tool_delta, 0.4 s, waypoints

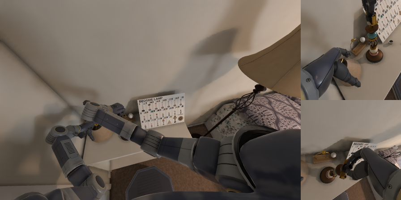R -207 572 346, 0 100 1, 51 -1 86, 15, tips 14 30 124, 24 59 125, 6 59 125, -10 43 56, -22 42 51. L -368 679 277, 20 98 -4, -21 0 -98, 96, tips 14 10 124, 24 -103 125, 6 -104 125, -10 -40 66, -22 -39 60. Base. Camera 902, 0 77 64, 100 0 0

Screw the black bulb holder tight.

R501500500500499500504t500496500i500503500m500503500r500499500l500500500 L500500500t500499501i500500500m500500501r500500499l501500499 B500500500
